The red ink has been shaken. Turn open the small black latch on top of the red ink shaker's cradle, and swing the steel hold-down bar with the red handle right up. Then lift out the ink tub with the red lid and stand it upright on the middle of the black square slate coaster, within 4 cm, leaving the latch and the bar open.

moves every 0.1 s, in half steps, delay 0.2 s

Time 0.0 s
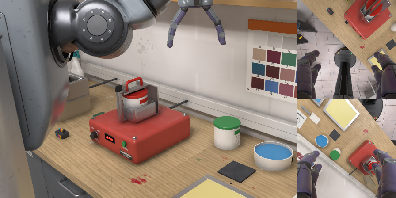C522 R535570554500600500400500505151t522413676i522587676m478587676r478413676e547486450 L428567546500600500600500496151t522588676i522412676m478412676r478588676e328518515

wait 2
R503500498500498500500
R507500493500496500500
R512502489501494502500
R517504486501492502500
R521506481501490502500
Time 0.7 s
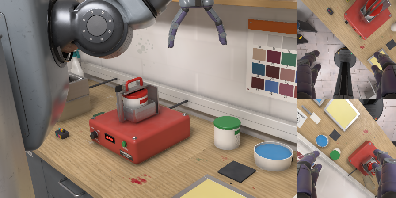C522 R536570553500600500400500502151t522413676i522587676m478587676r478413676e547486449 L428567547500600500600500496151t522588676i522412676m478412676r478588676e328518515

R521506478501488502500
R523510477499484503500e522528475
R522512475499482503500e523534474
R521518474499480503500e524538471
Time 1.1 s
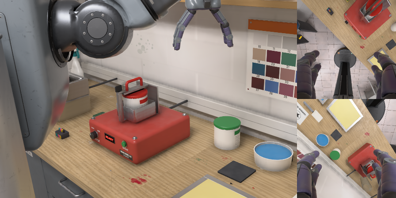C522 R541572549498600501400498494151t522413676i522587676m478587676r478413676e550490444 L428567546500600500600500495151t522588676i522412676m478412676r478588676e328518515

R518520473502476503500
R515524473502474506500
R506528474502470506500e523554474
R501532477503468505500e523560477
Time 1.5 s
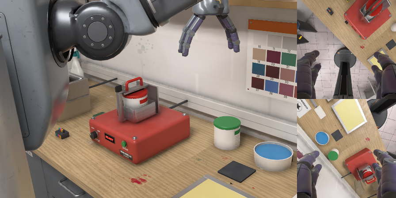C522 R545576543495600502403495477151t522413676i522587676m478587676r478413676e556498437 L428567547500600500600500496151t522588676i522412676m478412676r478588676e328518515

R495534482503466505500e519560482
R485534486503462505500e516564489
R477536492505460504500e514568493
R468536496506458505500e512572499
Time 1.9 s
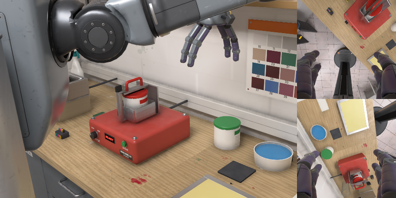C522 R544583539490599503412492453151t522413676i522587676m478587676r478413676e561511432 L428567546500600500600500496151t522588676i522412676m478412676r478588676e328518515

R458534502506454505500e509576506
R451530507508452504500e505576514
R445528512509452503500e503576518
R437522517511452502500e497572524
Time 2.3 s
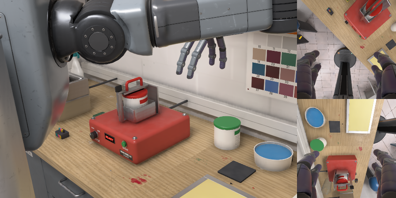C522 R537591539485599503433492426151t522413676i522587676m478587676r478413676e563527431 L428567546500600500600500496151t522588676i522412676m478412676r478588676e328518515

R431516524513452501500e493568532
R427512524513450501500e491562536
R425506525514452500500e487554541
R423500526515452497500e485548542
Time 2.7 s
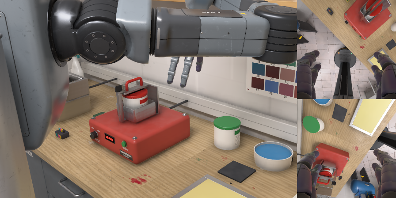C522 R522595543481598506466499406151t522413676i522587676m478587676r478413676e563543437 L428567546500600500600500495151t522588676i522412676m478412676r478588676e328518515

R423496526515454497500
R427492524515456497500
R428488523515458497500
R433484522514462495500
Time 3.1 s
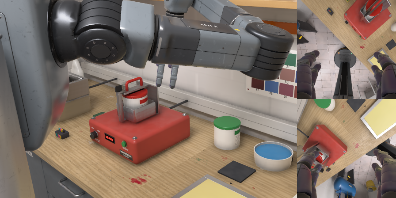C522 R506595549480598509502510400151t522413676i522587676m478587676r478413676e559554446 L428567547500600500600500496151t522588676i522412676m478412676r478588676e328518515

R438484519514466495500
R444484517514468495500
R449484514513472494500
R456484511511476495500
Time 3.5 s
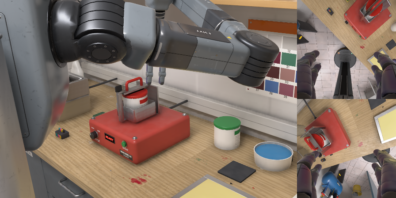C522 R492592553481597513530519407151t522413676i522587676m478587676r478413676e555561456 L428567547500600500600500496151t522588676i522412676m478412676r478588676e328518515

R464486508508480497500
R471488508506486498500
R481492504505490497500
R488496501503494498500
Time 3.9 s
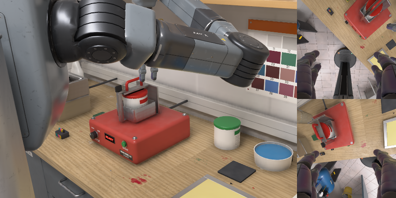C522 R482589556481597517547524415151t522413676i522587676m478587676r478413676e551563463 L428567546500600500600500496151t522588676i522412676m478412676r478588676e328518515

hold
hold
R500500500
hold
Rt500503500i500497500m500497500r500503500 L497500499
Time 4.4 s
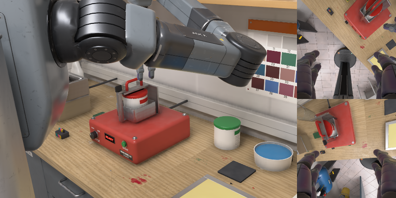C522 R480588556482597518550525417151t522413676i522587676m478587676r478413676e550563465 L428567546500600500600500496151t522588676i522412676m478412676r478588676e328518515

R495504506499500498500t500512500i500489500m500489500r500511500 L492500498
R487508514499498496500i500488500m500488500r500512500 L486500497
R474518530500496490500t500510500i500489500m500489500r500511500 L473500497
R463528545501494484500t500506500i500489500m500489500r500511500 L461500496
R450538561500492478500t500505500i500489500m500489500r500511500 L449498497
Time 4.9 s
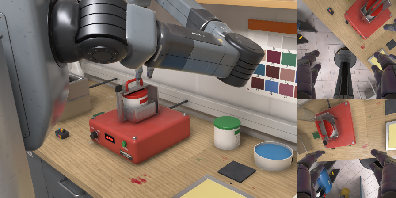C522 R479589558483597518551524417135t522423676i522577676m478577676r478423676e549564467 L427567546500600500600500496151t522588676i522412676m478412676r478588676e327518514

R439546574499490474500t500505500i500489500m500489500r500511500 L443500496
R432550581501490473500t500507500i500489500m500489500r500511500 L438500495
R432552581502490472500t500508500i500489500m500489500r500511500 L437500493
R440548571503490473500t500508500i500489500m500489500r500511500 L438498492
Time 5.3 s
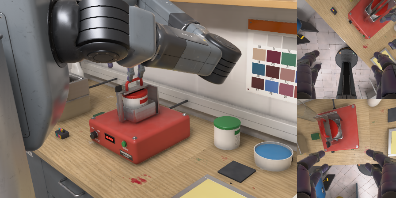C522 R470597571496599516559515421115t522430676i522564676m478564676r478436676e536567483 L417567545500600500600500496151t522588676i522412676m478412676r478588676e318519510

R449540560504492478500t500508500i500489500m500489500r500511500 L441498492
R463530545504494485500t500509500i500489500m500489500r500511500 L449500494
R476522532503496491500t500509500i500488500m500488500r500512500 L459500494
R490514517t500509500i500488500m500488500r500512500 L469500494
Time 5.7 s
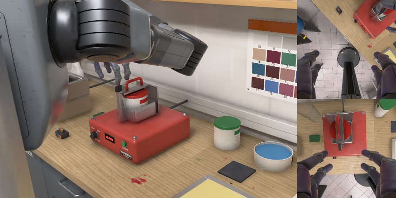C522 R456608588516597516566502425088t522442676i522549676m478549676r478451676e515565500 L401567544500600500600500496151t522588676i522412676m478412676r478588676e305521502

R497506507t500510500i500488500m500488500r500512500 L481500496
R501502502502500499500t500512500i500487500m500487500r500513500 L492500498
Rt500512500i500494500m500494500r500506500
R500500500t500513500i500494500m500494500r500506500
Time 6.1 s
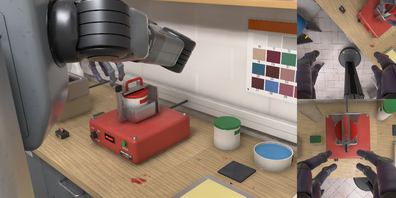C522 R454611591518597517567500426066t522452676i522537676m478537676r478463676e513565502 L396567543500600500600500496151t522588676i522412676m478412676r478588676e301522499

Rt500512500
Rt500506498i500488497m500488497r500512497
Rt500503500i500496500m500496500r500504500
R503506501t500505500i500495500m500495500r500505500
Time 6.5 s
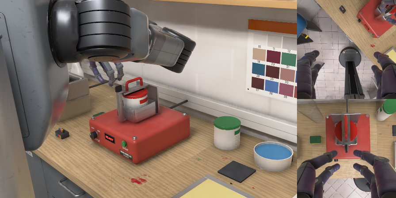C522 R454611591519597517567500426041t522468676i522529676m478529676r478471676e513565502 L395567543500600500600500496151t522588676i522412676m478412676r478588676e301522499

R504516502t500504501i500497501m500497501r500503501
R506530505t500505500i500495500m500495500r500505500
R508542509t500505500i500495500m500495500r500505500
R508544509t500506500i500495500m500495500r500505500
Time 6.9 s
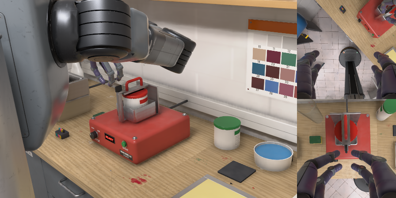C522 R455613591519597517567500426028t522474676i522522676m478522676r478478676e513565502 L395567543500600500600500496151t522588676i522412676m478412676r478588676e301522499

R505538507t500505500i500495500m500495500r500505500
R504528502t500505500i500495500m500495500r500505500
R500518500t500505500i500495500m500495500r500505500
R500508500t500505500i500495500m500495500r500505500
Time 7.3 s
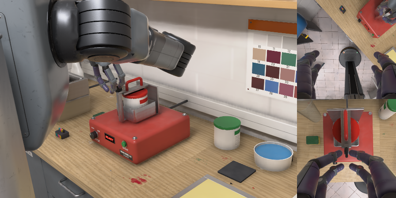C522 R456622593519597517567500426016t522481676i522516676m478516676r478484676e512567501 L395567543500600500600500496151t522588676i522412676m478412676r478588676e301522499

Rt500505500i500499500m500495500r500505500
Rt500505500i500501500m500495500r500505500
Rt500504499i500493498m500495498r500505498
Rt500512494i500478490m500482491r500518491
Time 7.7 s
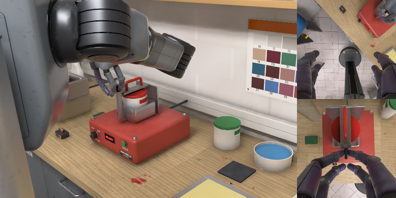C522 R456624593519597517567500426006t522486676i522512676m478510676r478490676e512568501 L395567543500600500600500495151t522588676i522412676m478412676r478588676e301522499

R502500499500498500500t500520489i500465481m500470482r500530482
R502500499499490498500t500524487i500463478m500467479r500533479
R503498498495478496500t500525486i500463478m500467479r500533479
R507498495493456493500t500524487
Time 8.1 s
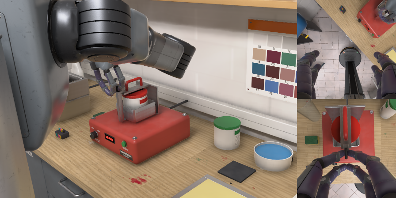C522 R456624593519597517568500426002t522489676i522510676m478507675r478493675e512568500 L395567543500600500600500496151t522588676i522412676m478412676r478588676e301522499

R510498493488438489500e515492494
R514496493485426486500e515490497
R515496494485422486500
R515496497485420486500
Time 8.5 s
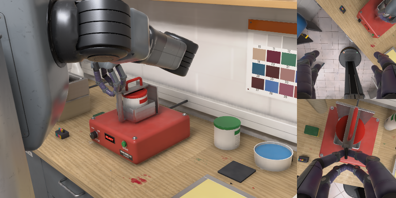C522 R458624592519597517590490457001t523489675i522510676m478506674r478494674e515566500 L395567543500600500600500496151t522588676i522412676m478412676r478588676e301522499

R516494499484418484500
R515494504483418485500
R513494505483420485500
R513494505485424486500
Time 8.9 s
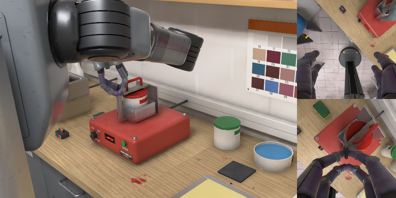C522 R461624591519597518597479510001t523490675i522510676m478506674r478494674e519563499 L395567543500600500600500496151t522588676i522412676m478412676r478588676e301522499

R512494506486428487500
R509496506490446490500i501462476
R505496504493466493500
R504498502497482495500
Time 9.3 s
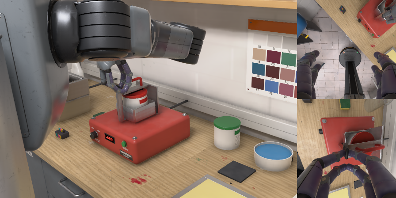C522 R464623593518597517573475564001t523490675i522511676m478506674r478494674e520559500 L395567543500600500600500496151t522588676i522412676m478412676r478588676e301522499

R500498500
R500498500
hold
Rt499518491i501468482m500473485r500527485
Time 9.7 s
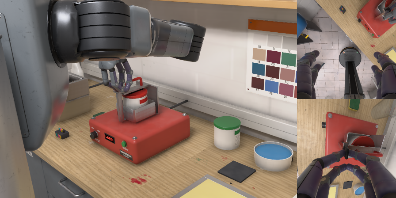C522 R465623593519597518560475576001t523490675i522511676m478506674r478494674e521558500 L395567543500600500600500496151t522588676i522412676m478412676r478588676e301522499

R499498498500504500500t500507497i500487494m500489495r500511495
R499498498501508502500t500499500i500501500m500501500r500499500
R499498498503510501500t500498500i500502500m500502500r500498500
R499498498503512501500t500497500i500503500m500503500r500497500
R499498498501512502500t500497500i500503500m500503500r500497500
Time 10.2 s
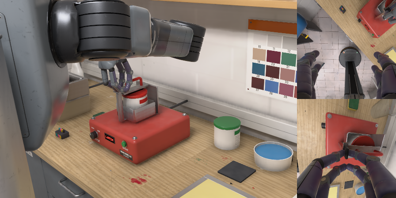C522 R464623593518597517563475574004t523489675i522512677m478507675r478493675e521558500 L395567543500600500600500496151t522588676i522412676m478412676r478588676e301522499

R499498498501510502500t499489500i500511499m500512500r500488500
R499494498501506502500t499491500i500509499m500512500r500488500
R498486497m500510501r500490501e501504497
R499474498503504501500m500505501r500495501
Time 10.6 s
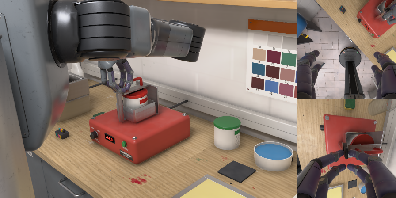C522 R464622593519597517569475568014t523483675i522517677m478512675r478488675e520558500 L395567543500600500600500496151t522588676i522412676m478412676r478588676e301522499

R499466498506510501500t500500501
R502462503512522504500
R505466511519538506500m500501500r500499500
R511476519528554509500
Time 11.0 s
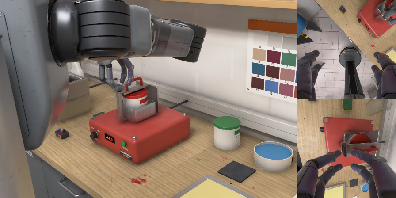C522 R464617593519596519572474564027t522477675i522523676m478522676r478478676e521557500 L395567543500600500600500496151t522588676i522412676m478412676r478588676e301522499

R513484522534564510500
R516490523537568511500
R515494526540570511500
R515500526540572511500
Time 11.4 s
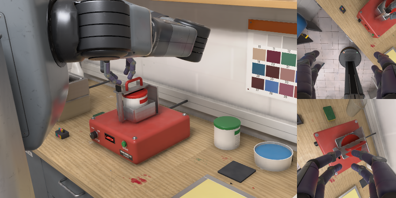C522 R466611597522593530592470527027t522477676i522523676m478523676r478477676e523557499 L395567543500600500600500496151t522588676i522412676m478412676r478588676e301522499

R513504525540572511500
R513508525540570511500
R511512526537568511500e475496517
R513518525530556508500e479474522
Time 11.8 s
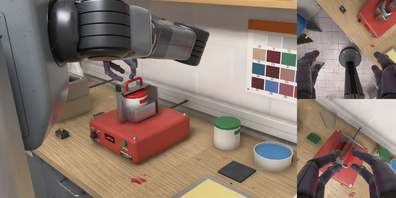C522 R470611603533585541592480467027t522477676i522523676m478523676r478477676e521560499 L395567543500600500600500496151t522588676i522412676m478412676r478588676e301522499

R513522522523540506500e482472520
R514530517515524504500e488486511
R512532511507510503500
R510524508
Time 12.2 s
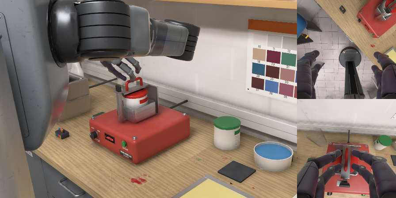C522 R473614609546578543571497429027t522477676i522523676m478523676r478477676e517557503 L395567543500600500600500496151t522588676i522412676m478412676r478588676e301522499

R508516504
hold
hold
hold
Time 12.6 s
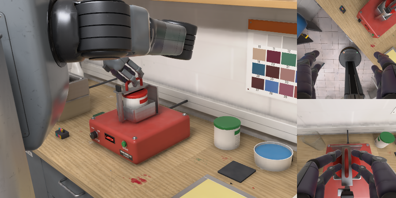C522 R476620611547577543567500426027t522477676i522523676m478523676r478477676e515558503 L395567543500600500600500496151t522588676i522412676m478412676r478588676e301522499

hold
Rt500504500i500497500m500497500r500503500
Rt500506500i500495500m500495500r500505500
Rt500506500
R500500500t500506500i500495500m500495500r500505500
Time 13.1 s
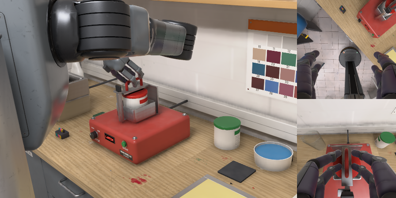C522 R475620611547577544568500426025t522478676i522523676m478523676r478477676e515558503 L395567543500600500600500496151t522588676i522412676m478412676r478588676e301522499

Rt500506500i500495500m500495500r500505500
Rt500506500i500495500m500495500r500505500
Rt500506500i500495500m500495500r500505500
Rt500506500i500495500m500495500r500505500
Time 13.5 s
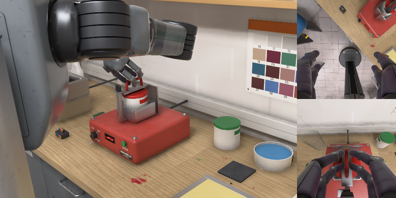C522 R476620611547577544568500426011t522486676i522517676m478516676r478483676e515558503 L395567543500600500600500496151t522588676i522412676m478412676r478588676e301522499

Ri500495500m500495500r500505500
Ri500495500m500495500r500505500
Ri500495500m500495500r500505500
R501494502t500506497i500492497m500493497r500507497
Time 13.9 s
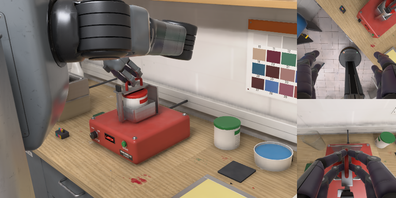C522 R476620611547577544568500426000t522493676i522511676m478511676r478489676e515558503 L395567543500600500600500496151t522588676i522412676m478412676r478588676e301522499

R505486504498500501500t500510495i500486494m500487494r500513494
R510472508496500505500t500506498i500495498m500496498r500504498
R515458514495500506500i500496498m500498499r500502499
R520454518495500506500t500503499m500499499r500501499
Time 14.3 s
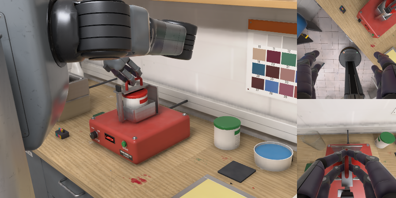C522 R476619611547577543568500426000t522494676i522509676m478507675r478493675e516557503 L395567543500600500600500496151t522588676i522412676m478412676r478588676e301522499

R525456522495500506500t500504498
R530460526495500506500m500498498r500501498
R532464529495500506500m500499499
R533472530493500507500i500496498r500501499
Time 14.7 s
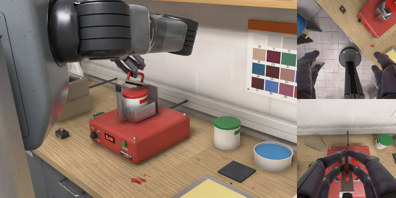C522 R480611615543581540568500426000t522494676i522510676m478507675r478493675e516554504 L395567543500600500600500496151t522588676i522412676m478412676r478588676e301522499

R537476533494500509500
R541484535496500508500
R541494535495500506500t500503498
R538498534496500505500
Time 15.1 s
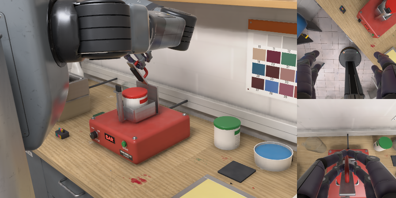C522 R487605622538585535568500426000t522495676i522510676m478509675r478492675e515550506 L395567543500600500600500496151t522588676i522412676m478412676r478588676e301522499

R534502532496500505500r500503499
R527506525498500504500i500496498
R523506518499500503500t500503499m500496498
R516506513499500503500
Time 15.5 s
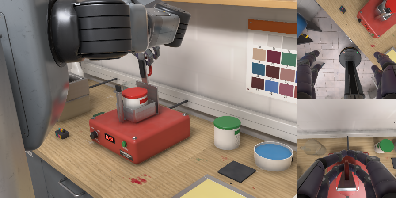C522 R495605629534589531568500426000t522494676i522510676m478509676r478491675e510547508 L395567543500600500600500496151t522588676i522412676m478412676r478588676e301522499

R511504509r500504499
Rm500496499
hold
Rt500502499 L500500500
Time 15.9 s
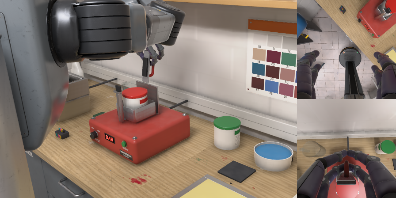C522 R498606632532590530567500426000t522494676i522510676m478509675r478491675e507547510 L395567543500600500600500496151t522588676i522412676m478412676r478588676e301522499

Ri500497498
Ri500497499
Rt500488502i500510502m500508502r500491502
R503502501t500464504i500538504m500537504r500463504
R502502499t500441501i500558501m500557501r500446502
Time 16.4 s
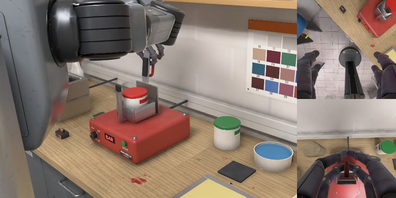C522 R498606632532590530568501426000t522494676i522511676m478509676r478491675e507547510 L395567543500600500600500496151t522588676i522412676m478412676r478588676e301522499

R498502497t500454499i500551498m500552498r500451499
R495500496t500469496i500530496m500531496r500468496
hold
Ri500503499
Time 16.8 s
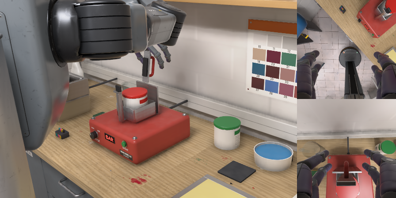C522 R499606632533589531567501426109t522437678i522565678m478563678r478439678e507547509 L395567543500600500600500495151t522588676i522412676m478412676r478588676e301522499

R498500497
R492504491
R485508486t500501500i500499500
R473514475498500501500
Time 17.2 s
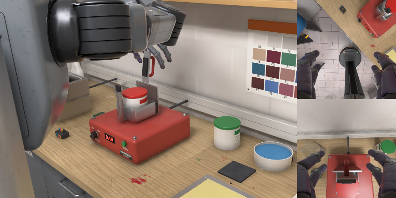C522 R498606631533589531567501426123t522428676i522571676m478570676r478430676e508547509 L395567543500600500600500496151t522588676i522412676m478412676r478588676e301522499

R459520462
R446526450497500502500
R441530443
R443540447495500503500
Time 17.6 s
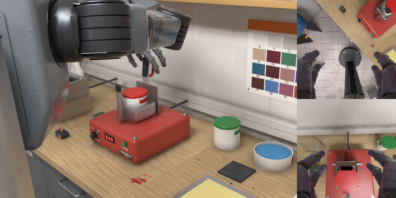C522 R490610625532590530568501426122t522429676i522571676m478570676r478430676e511550507 L395567543500600500600500496151t522588676i522412676m478412676r478588676e301522499

R452548455493500505500
R463558467493500507500
R472566478491500508500
R483568485493500507500
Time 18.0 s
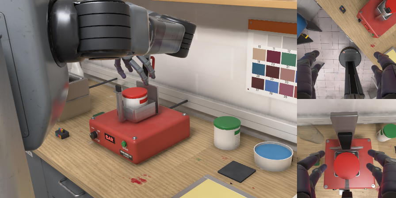C522 R479619614530591528568500426122t522429676i522571676m478570676r478430676e514555504 L395567543500600500600500496151t522588676i522412676m478412676r478588676e301522499

R492566491495500506500e488530496
R498554497e489528495
R499544498
R499530498
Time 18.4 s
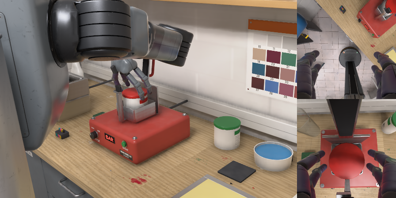C522 R476634611525594523567500426122t522429676i522571676m478570676r478430676e512561504 L395567543500600500600500496151t522588676i522412676m478412676r478588676e301522499

R501518497
R500506500
hold
R500500500
